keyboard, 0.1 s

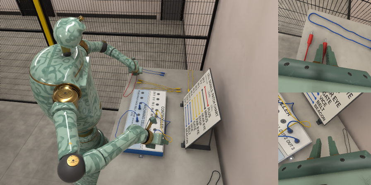R 103 837 558, 66 71 26, 73 -50 -47, 22. L -39 988 1351, 13 79 60, 99 -3 -16, 11. Base. Camera 1024, -2 67 74, 100 2 0

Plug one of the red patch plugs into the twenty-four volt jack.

L> d12 r4 s21 k6 q2 l1 x11
